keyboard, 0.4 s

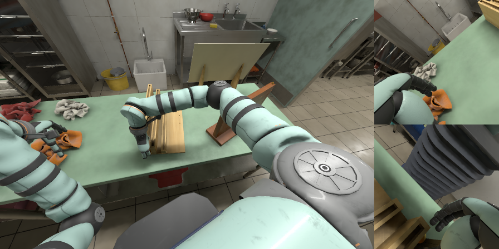R -149 509 264, -10 95 30, 14 31 -94, 36, tips 13 15 104, 20 63 105, 6 63 105. L -384 370 206, 0 100 -1, 48 -1 -88, 81, tips 13 10 103, 18 -89 104, 3 -90 105. Base. Head -29 46. Camera 575, 4 78 62, 100 -5 0

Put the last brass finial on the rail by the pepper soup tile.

R> f30
